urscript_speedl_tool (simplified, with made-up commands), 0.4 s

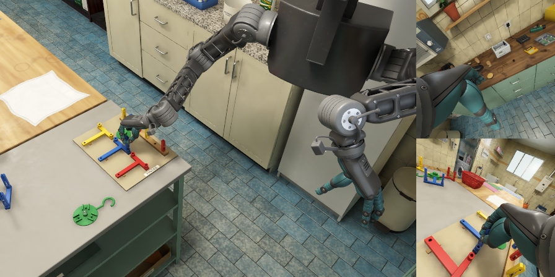R -230 1062 997, -26 96 -7, -89 -21 41, 0, tips 16 39 123, 23 51 124, 6 56 126, -10 43 55. L 357 683 475, -10 99 -1, -78 -7 63, 96, tips 15 12 123, 21 -106 124, 4 -106 125, -13 -107 122. Base. Camera 1149, 6 72 70, 100 -8 0

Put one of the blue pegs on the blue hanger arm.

right: speedl(in_tool([-0.005, -0.008, 0.024, 0.00, 0.00, 0.00]), a=5)
right: rq_move(255)
right: set_thumb([-0.003, 0.005, -0.003])
right: set_index([0.002, 0.001, -0.002])
right: set_middle([0.001, -0.002, -0.002])
right: set_ring([0.000, 0.000, 0.000])
left: speedl(in_tool([0.000, 0.000, 0.000, 0.00, 0.00, 0.00]), a=5)
left: rq_move(0)
left: set_thumb([0.000, 0.000, 0.000])
left: set_index([0.000, 0.000, 0.000])
left: set_middle([0.000, 0.000, 0.000])
left: set_ring([0.000, 0.000, 0.000])
set_base([0.000, 0.000, 0.000])
